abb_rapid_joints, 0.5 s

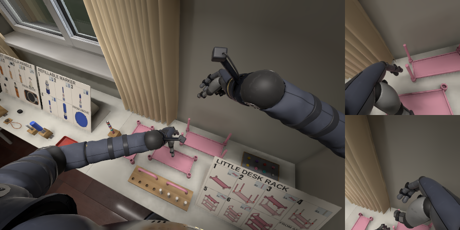R joints 62 35 -62 128 36 -85 106, 498 -20 487, 15 57 -81, 97 -26 0, 24, tips 15 27 124, 24 66 126, 7 66 125, -10 40 66, -22 39 60. L joints 30 34 -71 103 11 -58 81, 458 64 156, -6 -28 -96, -100 -3 7, 96, tips 15 13 123, 24 -106 124, 6 -106 125, -10 -40 66, -21 -39 60. Torso joints 854. Base. Camera 122 14 846, 59 10 -80, 18 -98 0
T_ROB_R: MoveAbsJ [62.2,35.4,-61.7,128.5,36.0,-85.1,105.6], vmax, fine, tool0;
T_ROB_R: g_MoveTo 23.8;
T_ROB_R: Set_thumb [15.1,27.4,124.5];
T_ROB_R: Set_index [24.2,66.4,125.6];
T_ROB_R: Set_middle [6.7,66.1,125.2];
T_ROB_R: Set_ring [-10.1,40.0,66.2];
T_ROB_R: Set_little [-21.6,38.7,59.8];
T_ROB_L: MoveAbsJ [29.7,34.3,-70.6,102.9,11.2,-57.9,80.7], vmax, fine, tool0;
T_ROB_L: g_MoveTo 96.0;
T_ROB_L: Set_thumb [15.1,12.6,122.8];
T_ROB_L: Set_index [23.9,-106.1,124.1];
T_ROB_L: Set_middle [6.1,-105.9,124.9];
T_ROB_L: Set_ring [-9.7,-40.3,66.1];
T_ROB_L: Set_little [-21.4,-38.7,59.8];
Set_torso [853.9];
Set_base [0.0,0.0,0.0];

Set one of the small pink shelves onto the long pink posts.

T_ROB_R: g_MoveTo 23.9;
T_ROB_R: Set_thumb [15.3,27.4,124.4];
T_ROB_R: Set_ring [-10.2,40.2,65.5];
T_ROB_R: Set_little [-21.2,39.2,59.5];
T_ROB_L: MoveAbsJ [26.6,35.4,-75.5,89.4,10.6,-30.7,71.3], vmax, fine, tool0;
T_ROB_L: Set_thumb [15.2,12.1,122.5];
T_ROB_L: Set_index [23.8,-105.4,124.0];
T_ROB_L: Set_middle [6.1,-106.1,124.8];
T_ROB_L: Set_ring [-9.8,-40.1,65.7];
T_ROB_L: Set_little [-20.9,-38.7,59.1];
Set_base [0.2,0.0,0.0];
